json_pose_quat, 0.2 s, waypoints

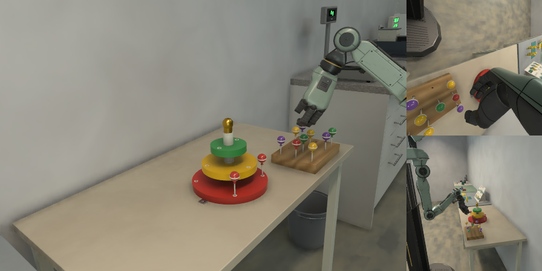R 438 168 206, 67 -19 -72, -35 77 -53, 41, tips 19 26 148, 30 86 150, 8 87 150, -14 48 80. Camera -224 1068 547, 76 -55 -35, -60 -80 -6
{"arm": {"position": [0.438, 0.168, 0.206], "rotation": [0.316, -0.271, 0.886, -0.203], "gripper": 0.041, "thumb": [0.019, 0.026, 0.148], "index": [0.030, 0.086, 0.150], "middle": [0.008, 0.087, 0.150], "ring": [-0.014, 0.048, 0.080]}}

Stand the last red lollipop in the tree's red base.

{"arm": {"position": [0.438, 0.168, 0.186], "thumb": [0.019, 0.027, 0.148]}}
